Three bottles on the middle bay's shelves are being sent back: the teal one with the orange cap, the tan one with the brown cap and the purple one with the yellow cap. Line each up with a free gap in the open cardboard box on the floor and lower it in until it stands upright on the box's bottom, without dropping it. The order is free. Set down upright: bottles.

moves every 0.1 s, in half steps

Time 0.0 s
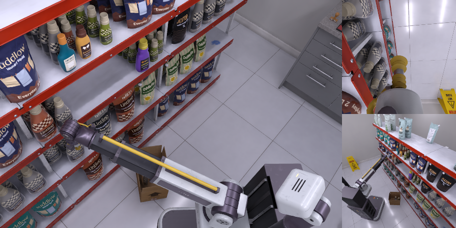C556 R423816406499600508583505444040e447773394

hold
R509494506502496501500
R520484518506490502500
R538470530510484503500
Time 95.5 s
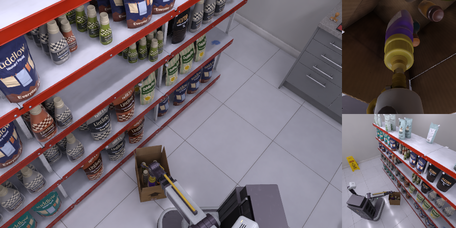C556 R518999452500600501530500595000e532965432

R500596500
R500580500
R501560498
R501540498
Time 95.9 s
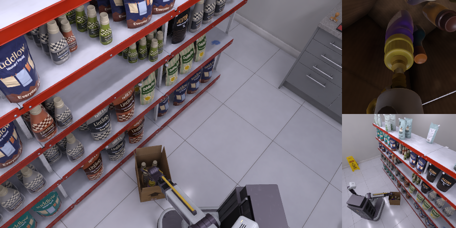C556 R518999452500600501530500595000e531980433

R500524500
R500516500
hold
R500502500
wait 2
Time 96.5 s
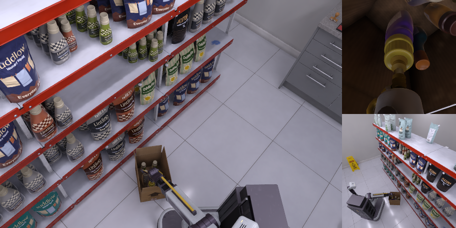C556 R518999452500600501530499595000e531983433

R500504500500500500530
hold
hold
hold
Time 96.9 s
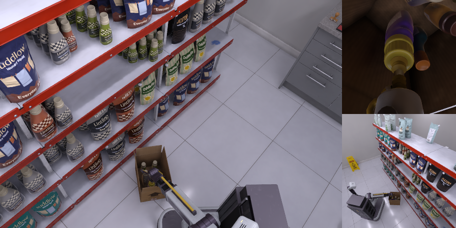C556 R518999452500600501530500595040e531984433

hold
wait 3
R500490500
R500470500
R500442500
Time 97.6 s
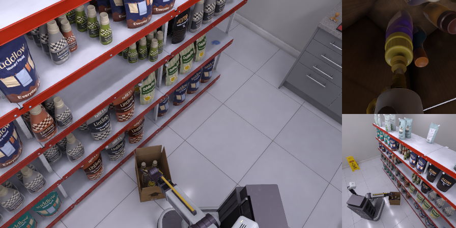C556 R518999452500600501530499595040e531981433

R500416500
R500400500
R500390500502498501500
R497388503504496501500
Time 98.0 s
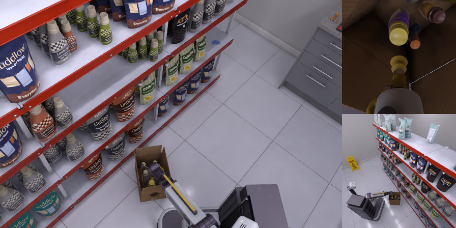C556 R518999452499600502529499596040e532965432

R495384505508494502500
R490386508509492504500
R487386509513490507500
R486388513516488508500
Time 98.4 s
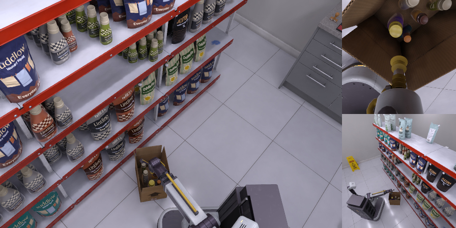C556 R515993454495599509524492597040e532945430

R484388514520486509500
R479388517524484510500
R476390521526480513500
R476392523528478513500
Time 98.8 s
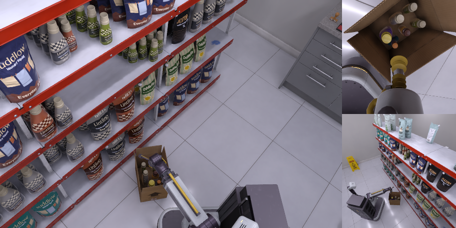C556 R511969458485596524513477597040e533928426

R476394523529478514500
R474396522529480514500
R474404520528480513500
R479420517524482512500
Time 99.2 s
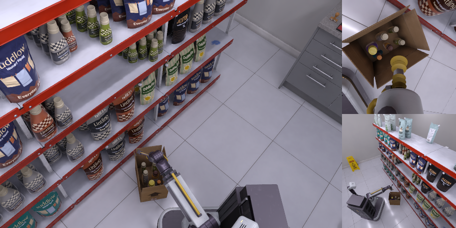C556 R506948462472587540502459591040e534913424

R486442513518488509500
R492464508511494505500
R495484503
hold
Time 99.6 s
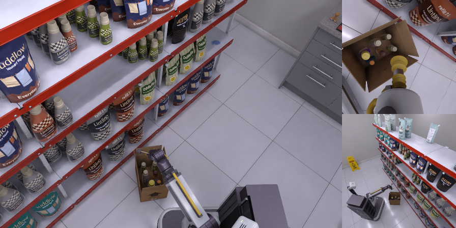C556 R504942463467583544499453588040e535908423

hold
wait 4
R500500500500498500500
hold
R500500500500500500500
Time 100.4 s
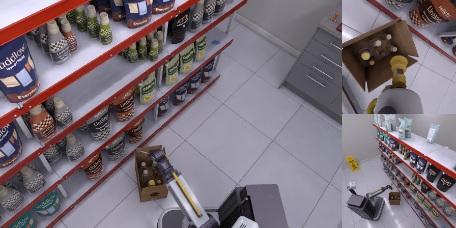C556 R504942463467583544499453588040e535908423

hold
hold
hold
hold
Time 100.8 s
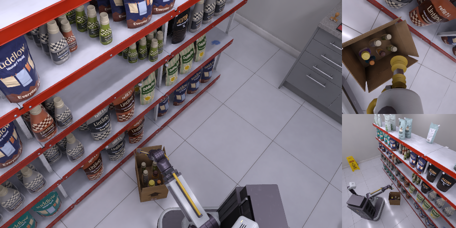C556 R504942463467583544499453588040e535908423

hold
hold
hold
hold
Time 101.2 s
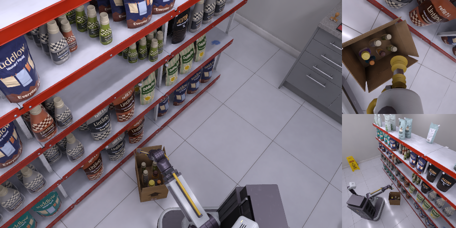C556 R504942463467583544499453588040e535908423

done
